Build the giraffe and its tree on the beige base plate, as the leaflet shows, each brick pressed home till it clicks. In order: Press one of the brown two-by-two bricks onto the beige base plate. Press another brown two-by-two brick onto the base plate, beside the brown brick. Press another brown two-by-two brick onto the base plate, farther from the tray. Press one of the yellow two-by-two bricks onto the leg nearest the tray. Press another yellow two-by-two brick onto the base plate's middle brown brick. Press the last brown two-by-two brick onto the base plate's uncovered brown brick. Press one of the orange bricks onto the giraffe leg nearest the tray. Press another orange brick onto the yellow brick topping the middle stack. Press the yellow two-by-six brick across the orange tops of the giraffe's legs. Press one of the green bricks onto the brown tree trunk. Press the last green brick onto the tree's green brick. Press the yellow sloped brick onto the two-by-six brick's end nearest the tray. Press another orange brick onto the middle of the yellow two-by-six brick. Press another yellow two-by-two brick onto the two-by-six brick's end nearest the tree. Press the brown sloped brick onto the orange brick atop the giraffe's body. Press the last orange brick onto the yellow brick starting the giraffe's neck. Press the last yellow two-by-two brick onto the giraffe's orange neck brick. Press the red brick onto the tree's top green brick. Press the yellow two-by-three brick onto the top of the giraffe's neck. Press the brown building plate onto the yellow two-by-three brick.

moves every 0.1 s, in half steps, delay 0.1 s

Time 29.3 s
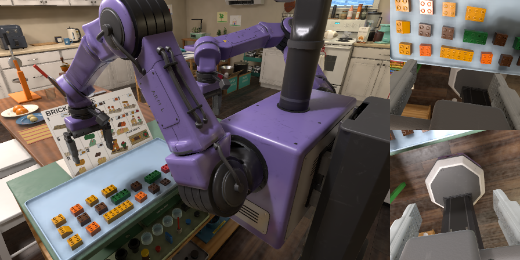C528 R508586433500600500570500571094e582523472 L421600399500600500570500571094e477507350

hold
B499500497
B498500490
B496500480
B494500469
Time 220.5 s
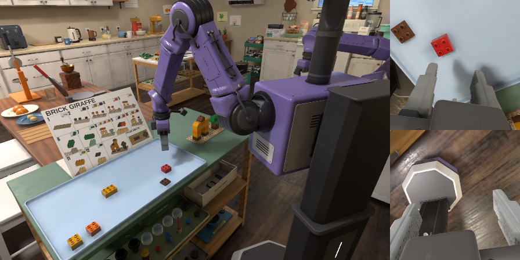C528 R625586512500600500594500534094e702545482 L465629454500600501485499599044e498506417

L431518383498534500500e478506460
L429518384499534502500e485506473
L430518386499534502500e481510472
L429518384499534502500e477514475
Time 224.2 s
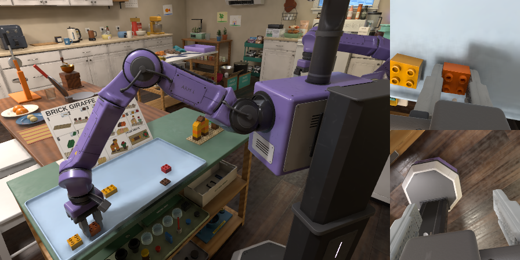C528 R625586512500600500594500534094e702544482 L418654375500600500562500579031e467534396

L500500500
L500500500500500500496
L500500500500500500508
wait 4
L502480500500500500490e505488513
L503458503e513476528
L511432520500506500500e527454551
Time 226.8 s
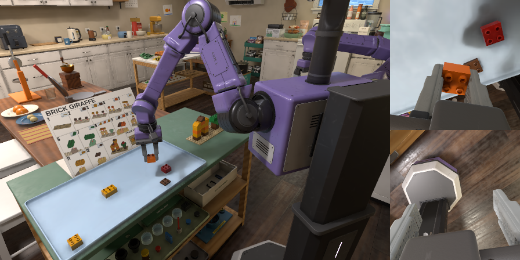C528 R625586512500600500594500534094e702544482 L457630439500600499598501521031e506507430

L569480619501536498500
L569480619501536498500
L569480619501536498500
L569480619502536500500e551508528
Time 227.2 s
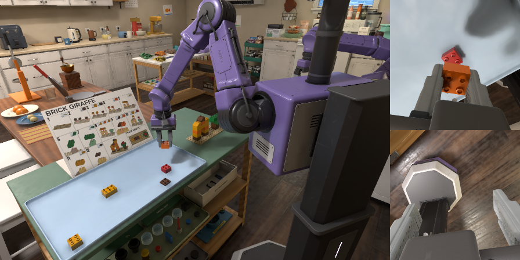C528 R625586512500600500594500534094e702544482 L469627459500600499600500500031e516507435

L569480619502536500500e539508525
L569480619502536500500e533510525
L569480619502534500500
L569478619502534500500
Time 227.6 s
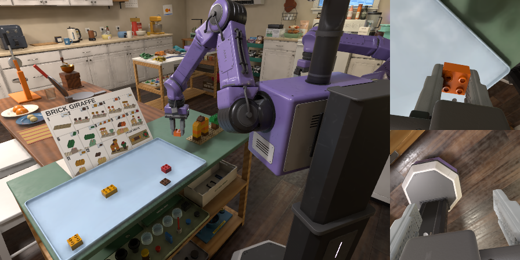C528 R625586512500600500594500534094e702544482 L481623479500600499598500479031e524508440

L569478619501534498500
L569480619501536498500
L569482619502536500500e500526533
L569486619502536500500
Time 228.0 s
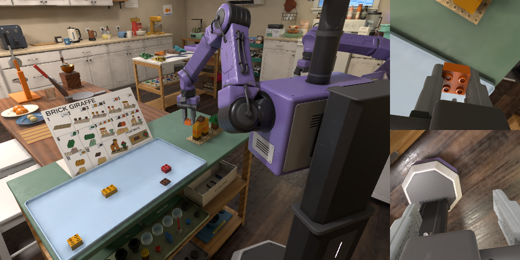C528 R625586512500600500594500534094e702544482 L492620498500600499591500459031e528511445

L569490617502534500500e490536542
L565498611502532500500e491544548
L561504602502528500500e481546546
L544514577502520500500e483542539
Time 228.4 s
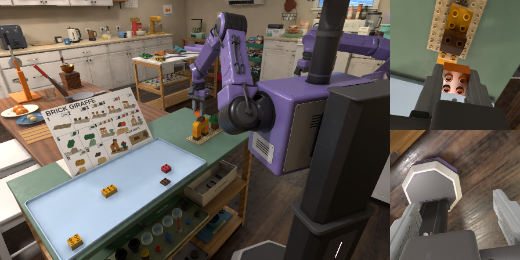C528 R625586512500600500594500534094e702544482 L504618518500600499581500441031e527517452

L529520548
L512518522
L504510507
hold
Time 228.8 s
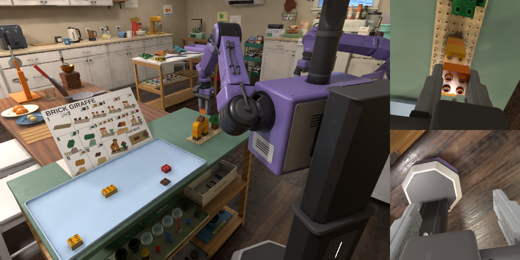C528 R625586512500600500594500534094e702544482 L510621529500600500575500434031e525523458

hold
hold
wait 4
L500508502
L500516502
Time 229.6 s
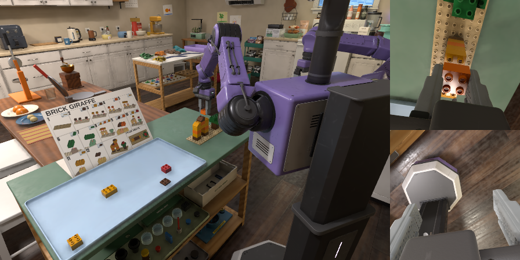C528 R625586512500600500594500534094e702544482 L510621529500600500576500434031e525524458

L500522502
L498522500
L498522499
L498520499
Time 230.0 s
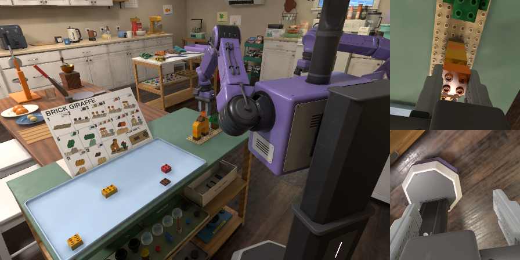C528 R625586512500600500594500534094e702544482 L510625529500600500576500435031e525525459

L500516498
L500512498
L500510498
L500510500
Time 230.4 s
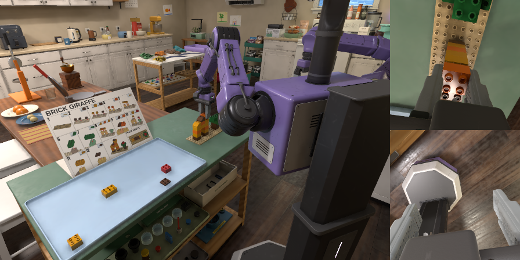C528 R625586512500600500594500534094e702544482 L510628529500600500576500434031e525526460

L500512500
L500514500
L500520500
L500524500498500499500
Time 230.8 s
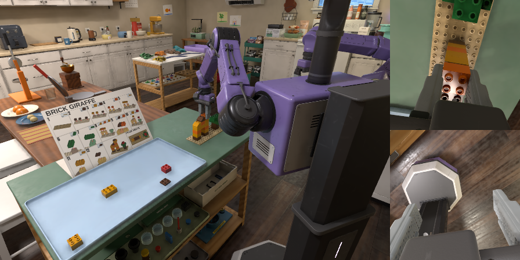C528 R625586512500600500594500534094e702544482 L510629529500600501576501435031e525527461

hold
hold
hold
L500510500
L500502500500500500513
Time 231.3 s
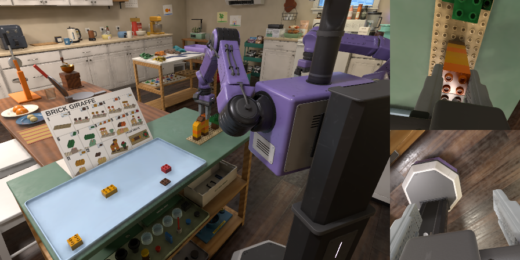C528 R625586512500600500594500534094e702544482 L510629529500600500576500435031e524528461

L500500500
hold
hold
hold
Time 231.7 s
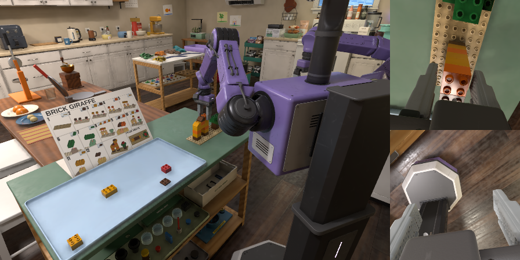C528 R625586512500600500594500534094e702544482 L510629529500600500576500435044e525527461

hold
hold
L498480499
L496458493
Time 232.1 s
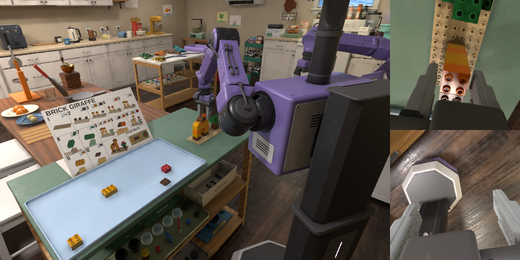C528 R625586512500600500594500534094e702544482 L510629529500600500576500435044e525527461

L481438468
L464440439
L444460409
L433486391
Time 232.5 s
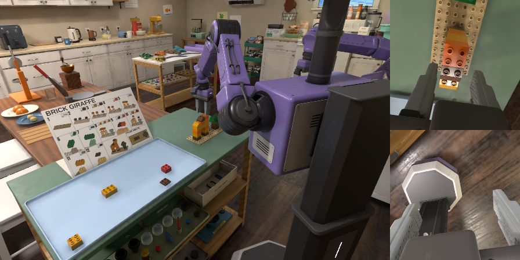C528 R625586512500600500594500534094e702544482 L507620523500600501576501435044e524521455

L428506380
L426514378e468460440
L425516377498502500500e469466442
L427518376
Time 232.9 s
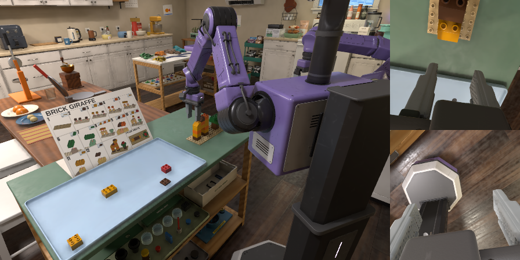C528 R625586512500600500594500534094e702544482 L494620503500600501576500434044e518512444

L428520378
L426520378
L426520378
L426520378
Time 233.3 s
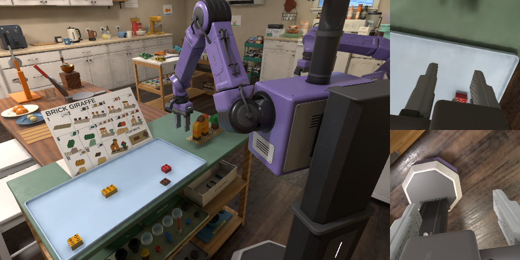C528 R625586512500600500594500534094e702544482 L482623483500600501575500434044e512507434

L428520378
L426518378498502500500
L426518378
L426518378
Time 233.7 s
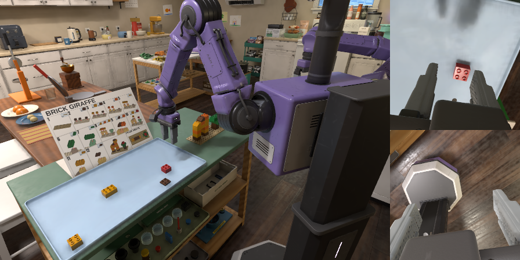C528 R625586512500600500594500534094e702544482 L469626462501600501575500433044e504505423

L426520378
L426520378e467508453
L426520378e474510470
L424518379499502502500e477510483
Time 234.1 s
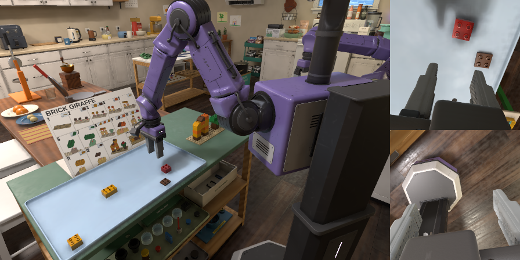C528 R625586512500600500594500534094e702544482 L457630441501600501574500433044e496506412

L424518379e474514488
L423518377e469518491
L423518377e463524493
L423518377e459528492
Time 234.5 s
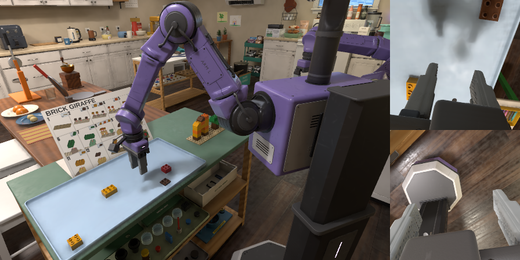C528 R625586512500600500594500534094e702545482 L445633421501600501574500432044e491509409

L423518377e454532491
L423518377e450538492
L423516377e449544492
L423516377499502502500e446548483
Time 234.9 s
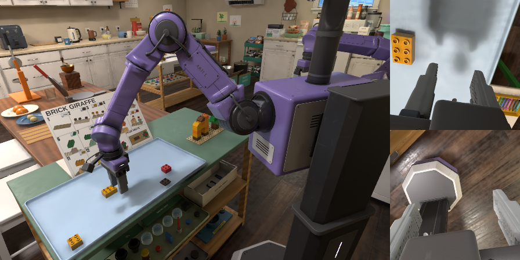C528 R625586512500600500594500534094e702545482 L432637400501600501574500432044e484514406

L423516377e446554474
L424518379e446560464
L426518380e450564457
L430516388e453566462
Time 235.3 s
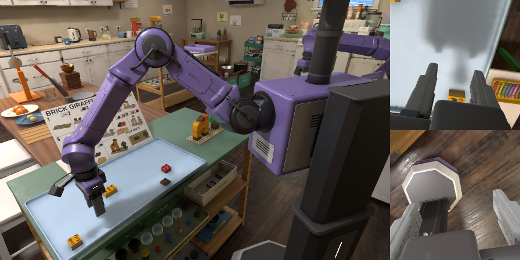C528 R625586512500600500594500534094e702544482 L419640379500600501573500432044e474523402

L443512407e463558468
L458508432
L474504461
L487500483
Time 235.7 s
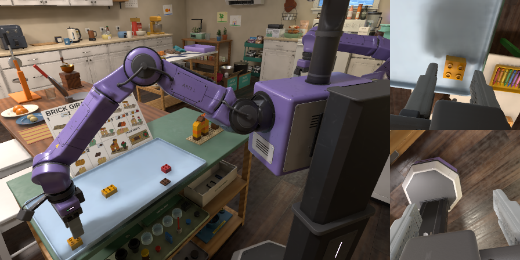C528 R625586512500600500594500534094e702545482 L410642364500600501573500432044e467533396

hold
hold
hold
L498512500500500500497
L498526500500500500496
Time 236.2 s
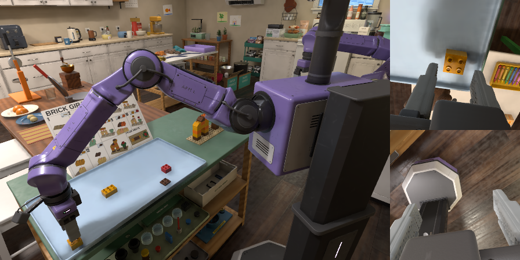C528 R625586512500600500594500534094e702544482 L409642363500600500573500432044e467535395

L500544500
L500552500
L500550500
L500540500
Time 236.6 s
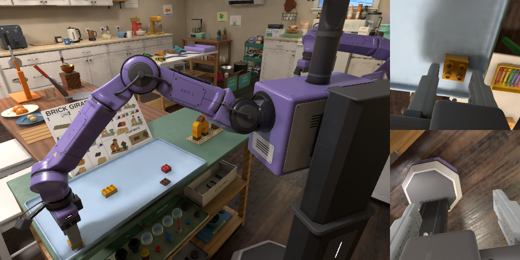C528 R625586512500600500594500534094e702544482 L409648363500600500573500432040e465538394

L502524500
L500510500
hold
L500500500500498500497
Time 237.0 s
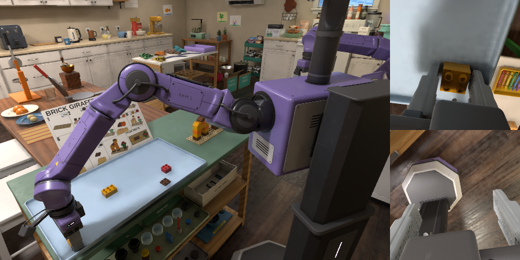C528 R625586512500600500594500534094e702544482 L409653363500600500573500432040e464541392

L500500500500498500496
hold
hold
hold
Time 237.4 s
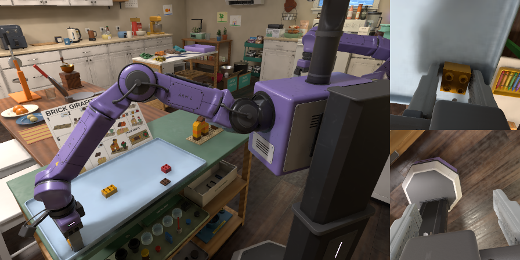C528 R625586512500600500594500534094e702544482 L409653363500600500574500432040e464542392

hold
L500500500500502500497
hold
L500500500500500500497
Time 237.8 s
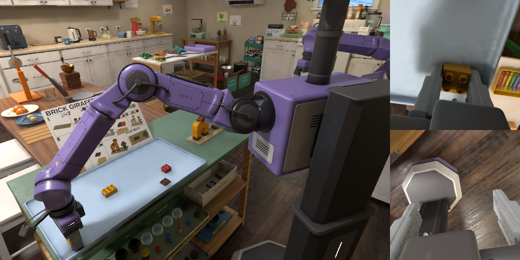C528 R625586512500600500594500534094e702544482 L409653363500600500573500432033e464542392

hold
hold
hold
L500480500500500500490
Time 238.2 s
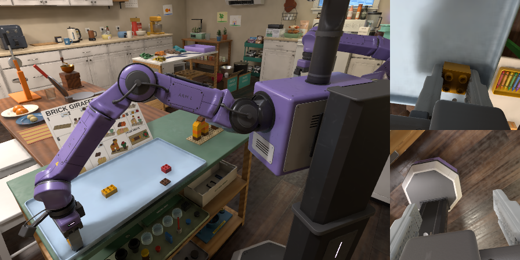C528 R625586512500600500594500534094e702544482 L409654363500600500574500432031e464542392

L503458503500500500490
L514432521500500500490
L528420545
L546432575
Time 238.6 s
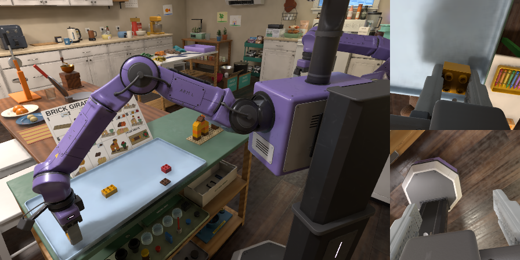C528 R625586512500600500594500534094e702544482 L410646365499600500574500432030e465537394

L560452598e546428567
L570474612e545438573
L571482618
L571484618
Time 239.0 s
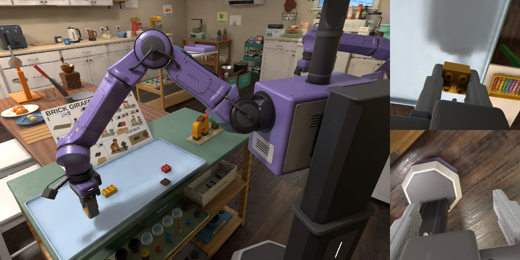C528 R625586512500600500594500534094e702544482 L420638381499600500574500432030e473525404

L573482618
L573482618
L573482618e564466566
L571482618501498498500e567470568
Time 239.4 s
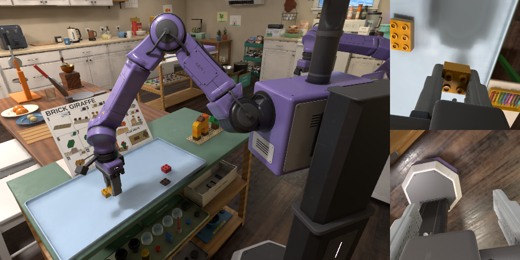C528 R625586512500600500594500534094e702544482 L432635401499600500574500432030e482516416

L571482618
L571482618
L573482618
L573482618
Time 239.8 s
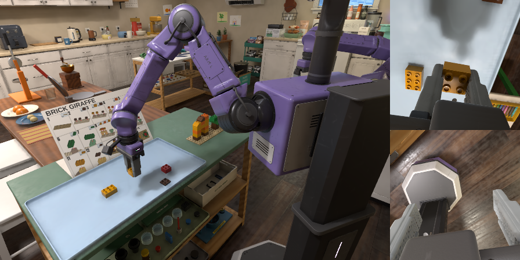C528 R625586512500600500594500534094e702544482 L444632421500600500574500433030e494511427

L573482618e582490554
L573482618
L571482618500498500500
L571482618
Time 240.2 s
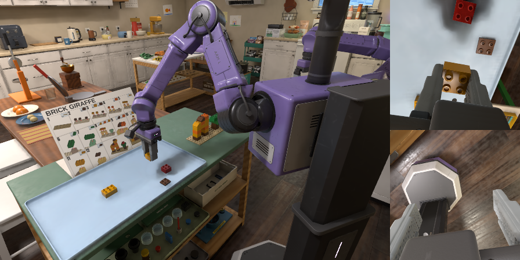C528 R625586512500600500594500534094e702544482 L456629441500600500574500433030e508509436

L571482618
L573482618e576508530
L572482620e570510525
L573484618e553506513
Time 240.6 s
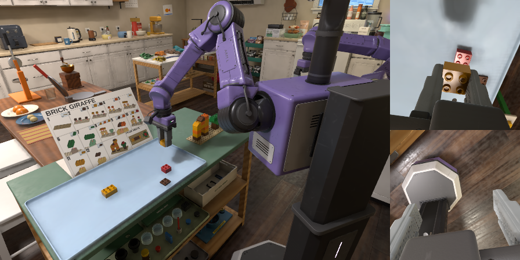C528 R625586512500600500594500534094e702544482 L468625460499600499575500434030e523510442

L572482620e527500499
L571482618501498498500e508494492
L571480618e499498496
L571482618e497504505
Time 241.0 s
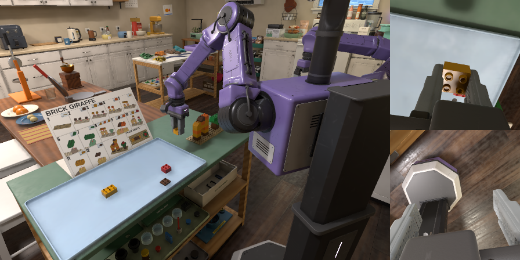C528 R625586512500600500594500534094e702544482 L481623480499600499575500434030e530510444

L572480620e490508511
L572482620e490512519
L571482618e487518524
L571482616e489524530
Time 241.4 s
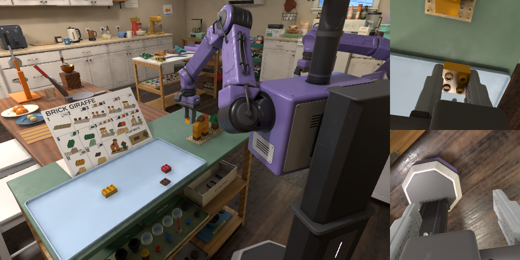C528 R625586512500600500594500534094e702544482 L493619501500600499575500434030e529512446

L571482616e488530534
L568484613e485534537
L563488604502498500500e490540542
L548502576
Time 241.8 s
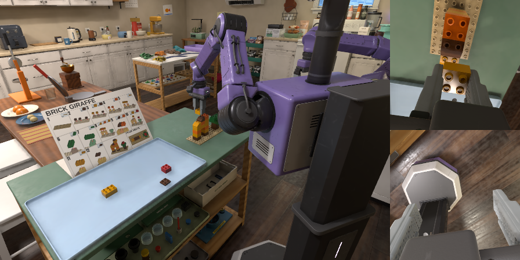C528 R625586512500600500594500534094e702544482 L505616520500600499575500434030e527517452

L531512550
L514514523e493516514
hold
hold
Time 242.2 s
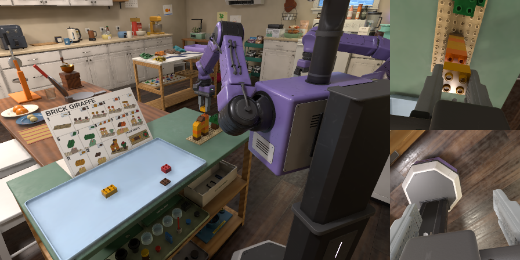C528 R625586512500600500594500534094e702544482 L510618529500600499576500435030e527522457

hold
hold
hold
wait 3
L500510498
